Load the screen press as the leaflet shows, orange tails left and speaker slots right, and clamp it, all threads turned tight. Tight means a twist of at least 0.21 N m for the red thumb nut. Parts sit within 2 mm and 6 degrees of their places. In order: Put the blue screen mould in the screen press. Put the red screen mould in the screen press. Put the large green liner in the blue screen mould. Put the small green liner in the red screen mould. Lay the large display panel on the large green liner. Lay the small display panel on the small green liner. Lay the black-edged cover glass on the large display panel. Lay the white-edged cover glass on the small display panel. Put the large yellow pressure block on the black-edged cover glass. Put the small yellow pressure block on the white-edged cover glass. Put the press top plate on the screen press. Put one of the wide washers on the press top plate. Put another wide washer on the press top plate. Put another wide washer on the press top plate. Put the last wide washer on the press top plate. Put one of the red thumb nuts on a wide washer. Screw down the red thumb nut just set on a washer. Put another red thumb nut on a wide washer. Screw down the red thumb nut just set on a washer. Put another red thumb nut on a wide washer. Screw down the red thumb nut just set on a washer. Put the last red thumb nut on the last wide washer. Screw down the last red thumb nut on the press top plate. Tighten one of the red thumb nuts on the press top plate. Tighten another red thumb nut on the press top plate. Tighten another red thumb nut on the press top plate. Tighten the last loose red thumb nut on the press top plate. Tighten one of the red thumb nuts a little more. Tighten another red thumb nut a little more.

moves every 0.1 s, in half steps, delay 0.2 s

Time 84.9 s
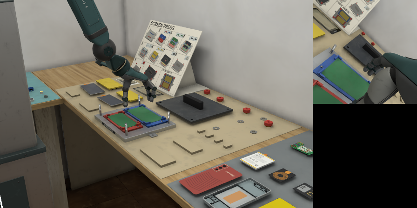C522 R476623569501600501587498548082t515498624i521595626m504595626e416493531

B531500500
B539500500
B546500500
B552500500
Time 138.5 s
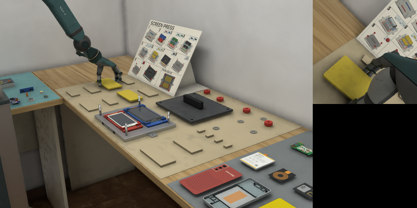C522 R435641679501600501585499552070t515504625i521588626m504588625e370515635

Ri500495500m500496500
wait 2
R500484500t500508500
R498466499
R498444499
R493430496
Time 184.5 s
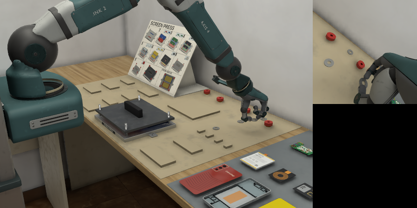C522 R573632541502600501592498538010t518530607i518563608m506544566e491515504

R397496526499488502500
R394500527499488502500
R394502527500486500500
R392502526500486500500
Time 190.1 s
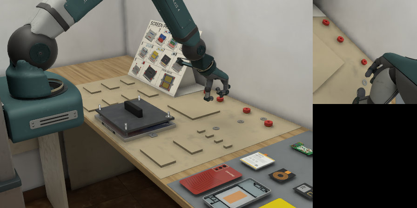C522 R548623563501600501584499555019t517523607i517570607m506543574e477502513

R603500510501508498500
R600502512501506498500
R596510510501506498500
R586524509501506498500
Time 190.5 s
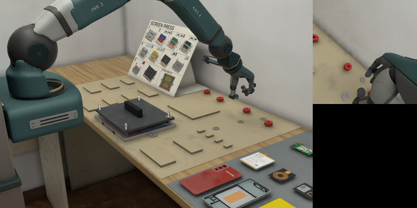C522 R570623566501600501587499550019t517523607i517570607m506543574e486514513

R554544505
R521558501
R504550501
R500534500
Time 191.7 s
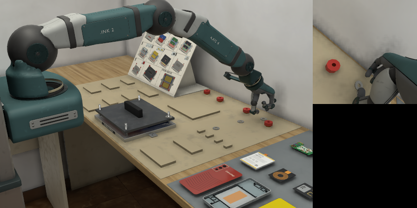C522 R588640568502600501588498547019t517523607i517570607m506543574e495543514

R503522499
R502512501
hold
hold
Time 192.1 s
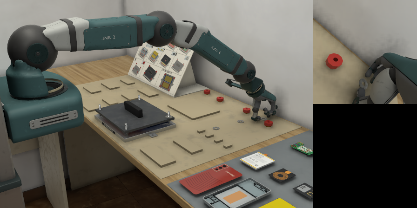C522 R589646568502600501588498547019t517523606i517570607m506543574e496551514

Rt500505500i500495500
hold
Ri500495500
Ri500495500
Rt500502500
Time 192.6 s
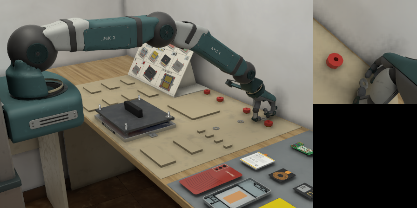C522 R589646568502600501588498547014t517526606i517567608m506543574e496551515

Ri501495500
Rt500499500i500499500
Rt500501499i500498499m500501499
Rt500503498i500497498m500500497
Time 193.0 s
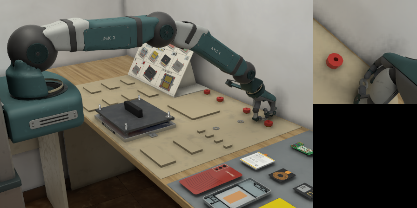C522 R589646568502600501588498547010t517528606i518563608m506543574e496551515

Rt501503499m500500497
Rt501503499i501496499m500500497
Rm500500497
Rm500500497
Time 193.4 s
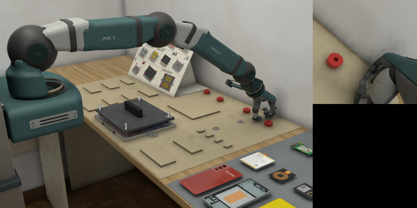C522 R589646568502600501588498547010t517529606i518563608m506543571e496551515

R500500500
R500490500m500500497
R500478500
R501456498
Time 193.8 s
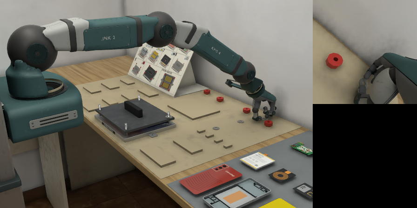C522 R589646568502600501588498547009t518529607i518563608m506543568e496551514

R498436499m500501498
R493416502
R481410506
R447438517500494500500
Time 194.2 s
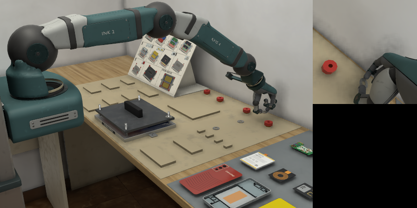C522 R589637568502600501588498547010t518529607i518563608m506544565e496543514

R414476526500490500500
R399494531499488502500
R396498532499486502500
R396500532499486502500
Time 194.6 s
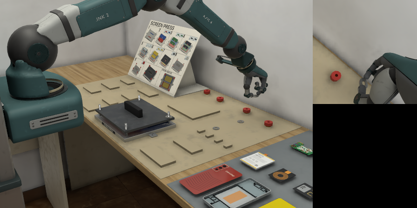C522 R578624571503600501586497550010t518529607i518563608m506544564e490524515

R396502534499486502500
R395502536499486502500
R393500535499484502500
R394500533500484500500
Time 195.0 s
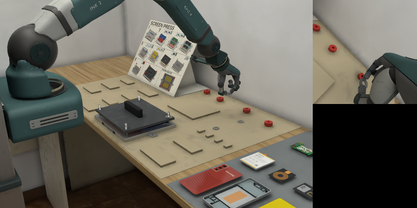C522 R556624578502600501581497559010t518529607i518563608m506544564e481512519

R396500534500484500500
R395500536499482502500
R393500535499482502500
R393500535499482502500
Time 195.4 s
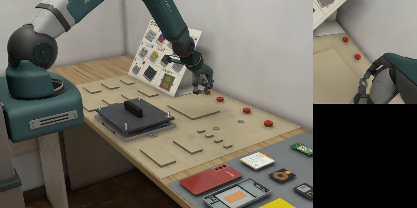C522 R533624585502600502573497568010t518529607i518563608m506544564e472505523

R394500533499482502500
R393500535500480500500
R393500535500480500500
R396500534500480500500
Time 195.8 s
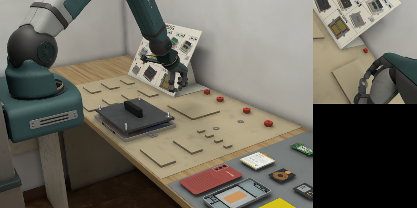C522 R510624592502600502563498578010t518529607i518563608m506544564e463500527

R396502532499480502500
R406500529499482502500
R422498526500484500500
R442500517500488500500
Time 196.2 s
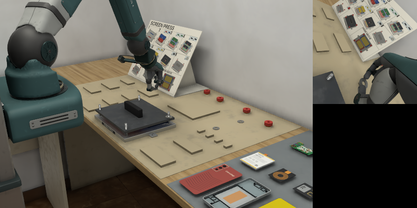C522 R488624598501600502550498587010t518529607i518563608m506544564e453497531

R462500511
R480500508501498503500
hold
hold
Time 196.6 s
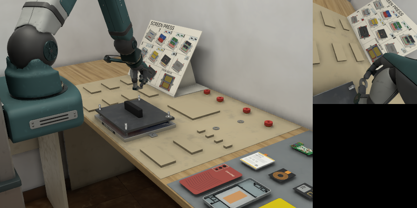C522 R476624602501600502542498591010t518529607i518563608m506544564e448496533

hold
R498514499500498500500
R498530499t499502498i501495497
R500532500
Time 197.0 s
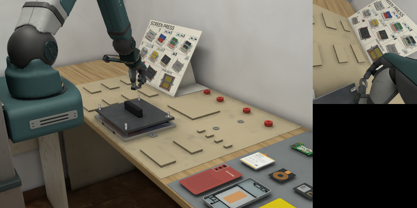C522 R475624603501600502542498591010t518529607i518563608m506544564e447497533

R500526500500500500500
R500518500
R501514498
R501508498
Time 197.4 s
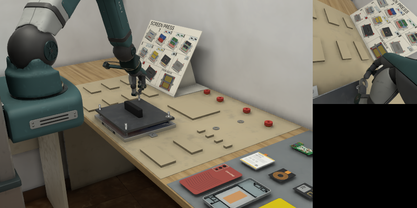C522 R475631603501600502541498591010t517529606i518563608m506544564e449501536

Rt500502499i500495498
R500502500
hold
R500500500
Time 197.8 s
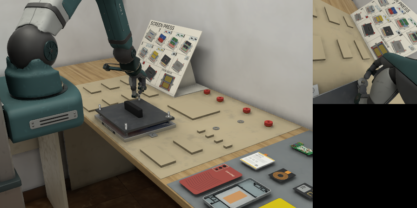C522 R475632603501600502541498591009t517530606i518562607m506544564e449502537

R501494498
R503488499
R504492500
R505502498
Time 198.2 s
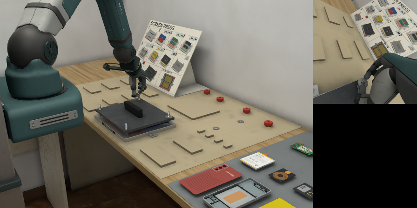C522 R475631603501600502541498591009t517530607i518562608m506544564e449502537

R503510499
R501512498
R501508498
hold
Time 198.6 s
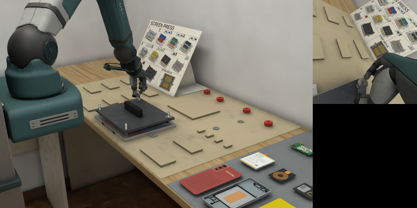C522 R475632603501600502541498591009t517530607i518562608m506544564e449502537

hold
hold
R500514500
R500526500i501496499
R500520500t500501500i500499500
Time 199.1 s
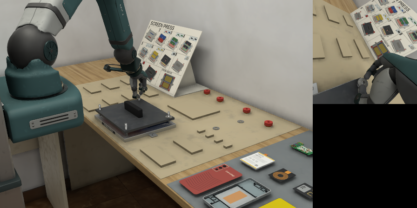C522 R476633602501600502541498591009t517530607i518562608m506544564e449502537

Rt500499500i500501500
Rt500496501i500503499
Rt499494501i499506500
R500500500t499496500m500499504
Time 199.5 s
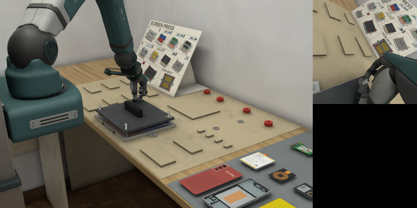C522 R475636602501600502541498591009t517530607i518563608m506544564e450505539

Rt500498499m500499507
Rm500499507
R500500500m500500505
Rm500500503
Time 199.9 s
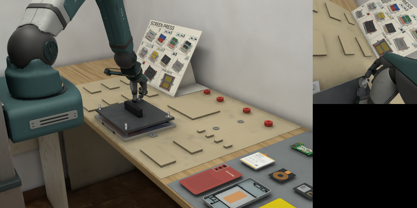C522 R475636602501600502541498591016t517525607i517568608m506543568e450505539

R500500500500500500500
Rm500500502
hold
R500496500t500499500i500502500
R500478500
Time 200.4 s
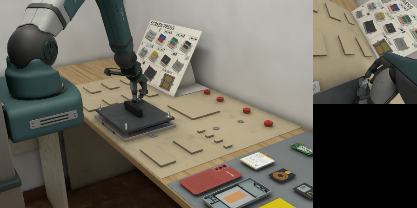C522 R475636602501600502541498591017t517524606i517568608m506543574e450505539

R503458497
R521440491500504500500
R543438482500510500500
R569460470500516500500
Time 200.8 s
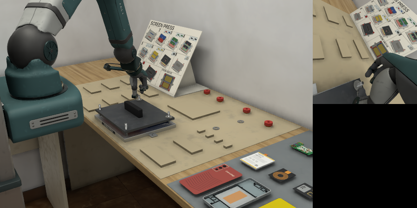C522 R476630602501600502542498591018t517524606i517570608m506543575e449502537

R589488461500520500500
R599500458500522500500
R600500456500522500500
R600500454498520499500
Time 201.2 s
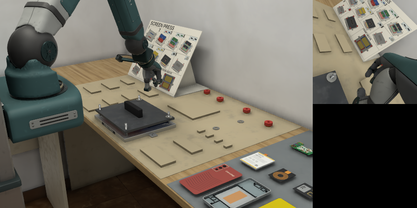C522 R492623595501600502553498585019t517524606i517570608m506543575e453496529

R600500454498520499500
R602500455500520500500
R602498455501520498500
R600498454500520500500
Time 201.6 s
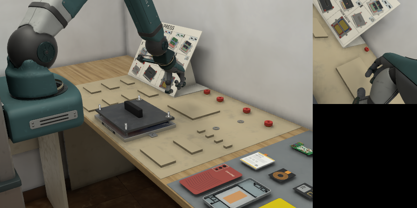C522 R513623586501600501566498575019t517524606i517570608m506543575e462498525

R598500453500518500500
R600500454501518498500
R600500454501518498500
R598498453500516500500
